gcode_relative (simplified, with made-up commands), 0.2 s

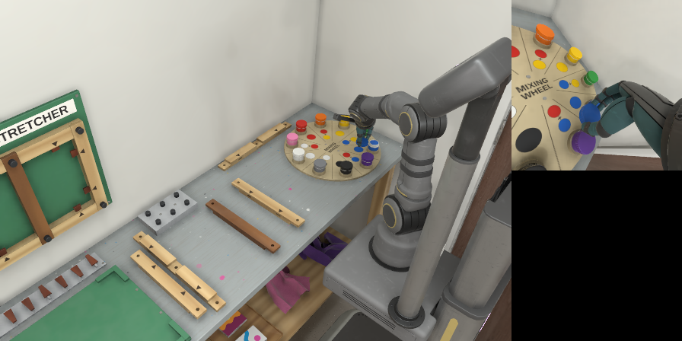R 358 -270 80, 0 1 -100, 19 -98 -1, 33, tips 13 16 104, 18 62 105, 3 62 105. Base. Camera -224 878 1019, 52 -55 -65, -74 -68 -1

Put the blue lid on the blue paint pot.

G91 G1 X-7.0 Y-42.1 Z-4.2 A-0.4 B0.0 C-3.5 S18.2
